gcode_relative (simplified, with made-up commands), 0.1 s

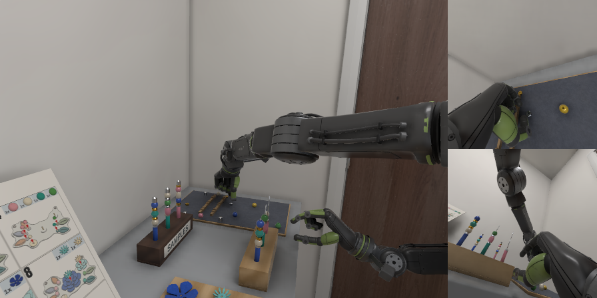R 415 157 59, 69 68 -26, 31 5 95, 15, tips 15 26 125, 15 68 125, 7 43 74, -10 40 66, -22 39 60. L 718 157 30, -1 0 -100, -93 36 1, 10, tips 17 -29 106, 18 -65 108, 6 -43 74, -10 -40 66, -21 -39 60. Base. Camera -19 677 404, 82 -54 -21, -54 -84 3

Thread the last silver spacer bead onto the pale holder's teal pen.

T1 G91 G1 X0.3 Y-0.4 Z-0.1 A0.0 B0.0 C0.0 S14.6
T2 G91 G1 X0.4 Y-0.7 Z-7.0 A0.0 B0.0 C0.0 S10.8
